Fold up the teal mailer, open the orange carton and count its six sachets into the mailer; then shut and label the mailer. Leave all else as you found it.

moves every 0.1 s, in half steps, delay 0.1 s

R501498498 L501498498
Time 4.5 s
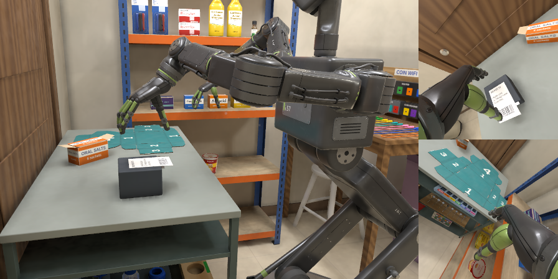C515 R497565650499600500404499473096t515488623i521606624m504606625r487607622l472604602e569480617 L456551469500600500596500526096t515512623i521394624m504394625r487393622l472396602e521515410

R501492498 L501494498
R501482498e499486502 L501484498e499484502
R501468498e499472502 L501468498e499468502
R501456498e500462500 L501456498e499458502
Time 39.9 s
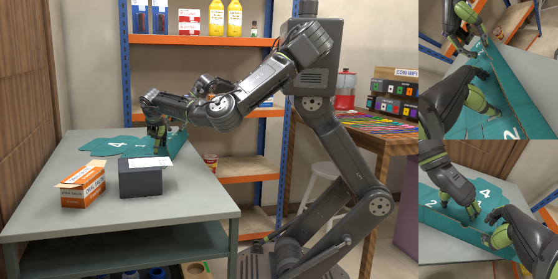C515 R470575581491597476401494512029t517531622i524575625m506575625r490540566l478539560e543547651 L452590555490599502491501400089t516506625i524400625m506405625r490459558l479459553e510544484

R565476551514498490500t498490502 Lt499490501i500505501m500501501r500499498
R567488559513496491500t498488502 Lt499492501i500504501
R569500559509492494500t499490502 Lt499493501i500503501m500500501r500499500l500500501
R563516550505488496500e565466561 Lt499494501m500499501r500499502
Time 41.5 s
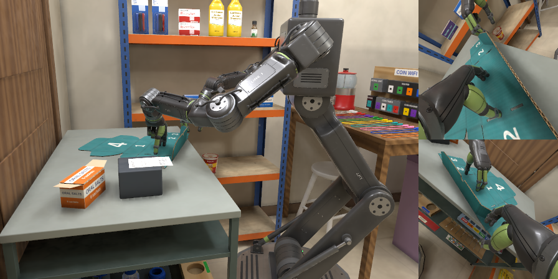C515 R480583607498599486412492454041t515518625i524575625m506574625r490540566l478539560e557529674 L452590555490599502491501400090t516507624i524400625m506405625r490459564l478460558e510544484

R465494466502520497500
R474494452500534496500
R482496443500548493500i500502500m500499500
R491498440500554493500m500499500
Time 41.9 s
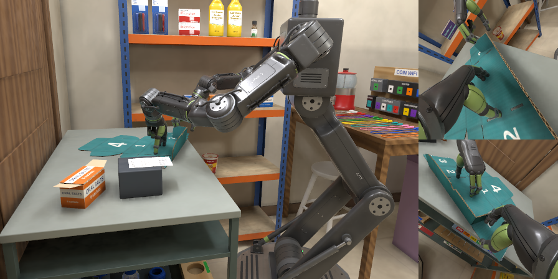C515 R473582598499599486404495472042t515518625i524574625m506576625r490540566l478539560e549537665 L452590555490599502491501400090t516507624i524400625m506405625r490459564l478460558e510544484

R498498440500556493500i500502501
R508500443499546494500e468540439
R514502452500532496500
R509502470501516498500
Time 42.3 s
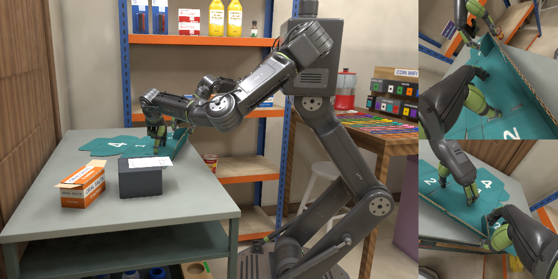C515 R474582586498599486400499508042t515518625i523576626m506575625r490540566l478539560e543546652 L452590555490599502491501400090t516507624i524400625m506405625r490459564l478460558e510544484

hold
hold
R500500500i500499499
Rt500505500i500498499m500496500
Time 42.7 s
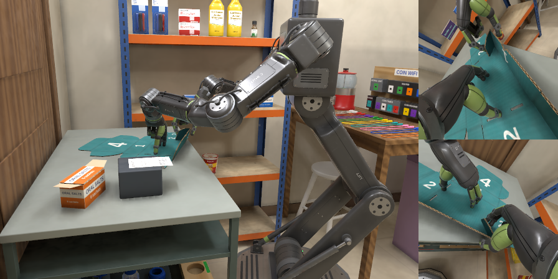C515 R475582584498599486401499513042t515518625i523576626m506575625r490540566l478539560e542547651 L452590555490599502491501400090t516507624i524400625m506405624r490459564l478460558e510544484

R499502497t500513500m500488500
R496502495i501500500
R497502493t500512500i500501500m500488500
R497502493t501507497i500494499m500499498r500500499l501500499
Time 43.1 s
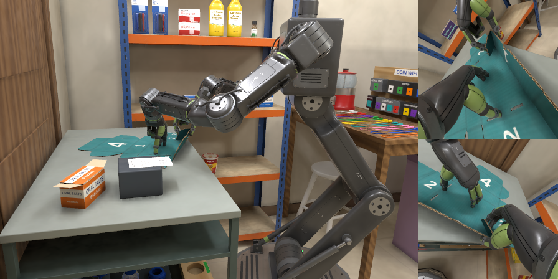C515 R475582583498599486401500513027t515528625i524575625m506564625r490540566l478539560e542547650 L452590555490599502491501400090t516507624i524400625m506404624r490459564l478460558e510544484

R497502493t502514494i499490498m500496496r500500497l501500497
R495502492501500498500t503513494m500496496
R495500492t503515495i499490499m499491497r500500497l501500497
R495498492t503514496i499492499m499491498r500500497l501501497
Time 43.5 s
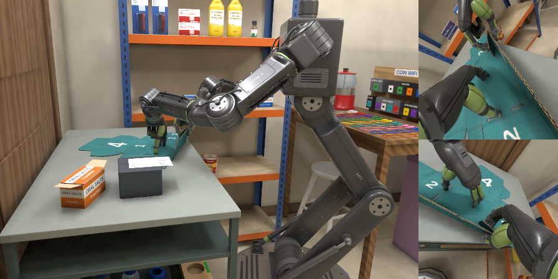C515 R475583582498599486401500513013t515537621i523567624m506562623r490540564l479539558e542548649 L452590555490599502491501400090t516507624i524400625m506405624r490459564l478460558e510544484

R495500492t503515495i499492499m499490497
R495500492t504517492i499492497m500489494r500500497l500500498
Rt505521489i499491496m500487493r500501497l500500498
Rt505523488i499490496m500486493l500500498
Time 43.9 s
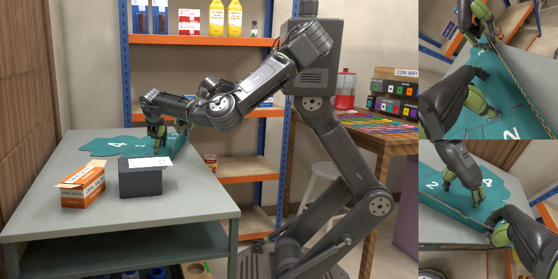C515 R475583582498599487401500513003t514541621i522561623m506558623r490540560l479540554e541548648 L452590555490599502491501400090t516507624i524400625m506405625r490459564l478460558e510544484

Rt505526487i499487496m499483492r500501498l500501498
Rt505526487m499482492r500501498l500501498
R498498492498498499500t504522490i499489496m499485493
R500478493t502509496i499496498m501495497r500500501l500499500
